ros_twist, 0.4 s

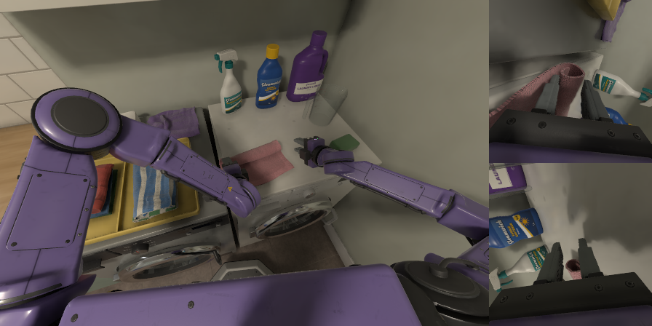R 554 -259 39, 82 20 -53, -52 -11 -85, 28. L 480 22 37, 84 20 -50, 49 11 87, 38. Base. Head -5 55. Camera 122 -7 561, 57 -5 -82, -9 -100 0

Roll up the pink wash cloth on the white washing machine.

right_twist: {linear: {x: -0.004, y: 0.029, z: 0.038}, angular: {x: -0.08, y: 0.34, z: 0.02}}
right_gripper: {position: 0.033}
left_twist: {linear: {x: -0.002, y: 0.001, z: 0.013}, angular: {x: -0.03, y: 0.09, z: 0.00}}
left_gripper: {position: 0.048}
cmd_vel: {linear: {x: 0.000, y: 0.000}, angular: {z: 0.000}}
head: {pan: 0.00, tilt: 0.00}
